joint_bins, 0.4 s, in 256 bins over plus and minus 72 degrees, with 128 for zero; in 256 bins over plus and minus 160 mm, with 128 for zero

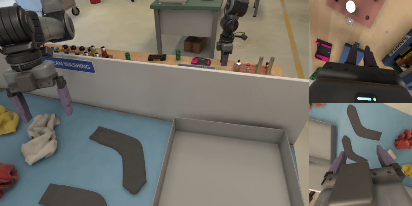R joints 25 -2 -1 91 -6 -102 7, 598 -221 385, 24 0 -97, 0 -100 0, 94. L joints 30 79 -117 99 -4 -19 -8, 87 488 102, 0 0 -100, 97 -24 0, 24. Torso joints 787. Base. Camera 1017 15 727, -75 6 -66, 16 98 -9

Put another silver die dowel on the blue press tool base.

128 128 128 128 128 128 128 255 131 129 133 107 120 150 126 65 128 128 128 128
